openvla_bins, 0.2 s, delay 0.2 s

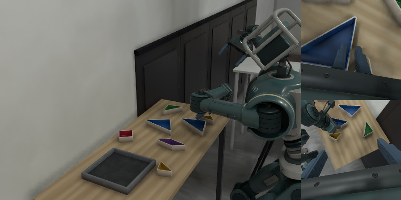R 432 -228 1846, -66 75 -1, -66 -57 49, 110. L 259 88 1802, -59 65 47, 27 -38 88, 19. Base. Camera 841, -3 -92 -39

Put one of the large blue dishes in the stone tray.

128 128 128 128 128 128 255 128 131 129 128 128 128 43 128 128 128
